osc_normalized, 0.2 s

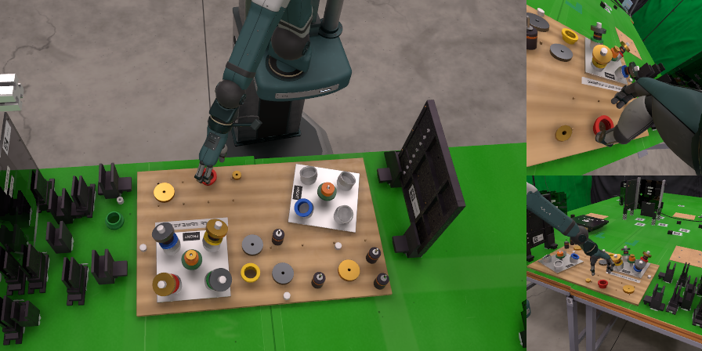R 407 -298 89, 1 1 -100, 72 -69 0, 63, tips 15 8 124, 21 86 125, 4 86 126. Base. Camera 1157 -405 1448, -46 15 -88, 22 97 6

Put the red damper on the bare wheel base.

[-0.047, -0.057, -0.093, -0.031, -0.005, -0.018, -0.32, 0.000, 0.000, 0.000, 0.000, 0.000, 0.000, 0.000, 0.000, 0.000, 0.000, 0.000, 0.000]
